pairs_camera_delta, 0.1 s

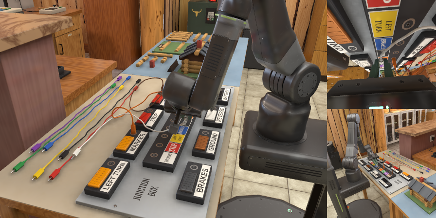R 76 21 949, 16 32 93, -97 -15 21, 12. Base. Camera 532, 0 -89 -46

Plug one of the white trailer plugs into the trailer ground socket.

position x=+6 y=-14 z=-12 rotation rx=-10.0 ry=-1.7 rz=+5.3 grip=-12 | base forward=+0 left=+0 turn_left=+0.0
